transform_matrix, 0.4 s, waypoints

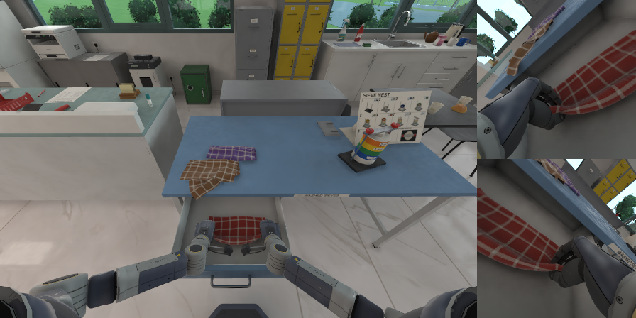R 439 -110 699, 19 0 -98, 98 0 19, 13, tips 14 33 124, 21 60 125, 4 61 125, -12 60 122, -28 61 110. L 438 120 699, 20 0 -98, -98 0 -20, 17, tips 15 -29 125, 21 -61 125, 4 -62 125, -13 -62 122, -28 -64 109. Base. Head 0 44. Camera 115 0 1479, 72 0 -70, 0 -100 0
right matrix: 0.003 0.981 0.195 0.439 1.000 -0.003 -0.003 -0.110 -0.003 0.195 -0.981 0.699; gripper: 0.013; thumb: 0.014 0.033 0.124; index: 0.021 0.060 0.125; middle: 0.004 0.061 0.125; ring: -0.012 0.060 0.122; little: -0.028 0.061 0.110
left matrix: 0.001 -0.980 0.197 0.438 -1.000 -0.002 -0.003 0.120 0.003 -0.197 -0.980 0.699; gripper: 0.017; thumb: 0.015 -0.029 0.125; index: 0.021 -0.061 0.125; middle: 0.004 -0.062 0.125; ring: -0.013 -0.062 0.122; little: -0.028 -0.064 0.109
base: 0.000 0.000 0.000
head: 0.001 0.769

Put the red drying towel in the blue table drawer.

right matrix: 0.004 0.989 0.146 0.431 1.000 -0.004 0.004 -0.110 0.005 0.146 -0.989 0.700; gripper: 0.025; thumb: 0.015 0.026 0.124; index: 0.021 0.067 0.126; middle: 0.004 0.067 0.126; ring: -0.012 0.068 0.122; little: -0.028 0.069 0.110
left matrix: 0.002 -0.988 0.156 0.432 -1.000 -0.003 -0.003 0.120 0.003 -0.156 -0.988 0.700; gripper: 0.026; thumb: 0.015 -0.026 0.124; index: 0.021 -0.068 0.125; middle: 0.004 -0.068 0.125; ring: -0.013 -0.068 0.122; little: -0.027 -0.071 0.109
